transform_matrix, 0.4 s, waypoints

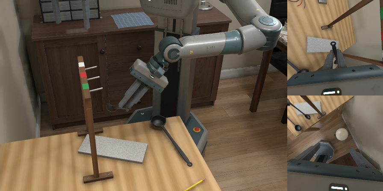R 540 -225 1157, 0 0 -100, 0 -100 0, 128. L 730 109 976, 38 -48 -79, 35 -71 60, 16. Camera 1509 541 1636, -75 -34 -57, -42 91 1
right matrix: 1.000 -0.001 -0.002 0.540 -0.001 -1.000 0.000 -0.225 -0.002 0.000 -1.000 1.157; gripper: 0.128
left matrix: 0.856 0.354 0.377 0.730 0.508 -0.714 -0.482 0.109 0.098 0.604 -0.791 0.976; gripper: 0.016

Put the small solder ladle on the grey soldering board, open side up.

right matrix: 1.000 -0.001 -0.001 0.539 -0.001 -1.000 0.000 -0.225 -0.001 0.000 -1.000 1.157
left matrix: 0.550 0.791 0.268 0.740 0.778 -0.368 -0.509 0.124 -0.304 0.489 -0.818 0.926; gripper: 0.000
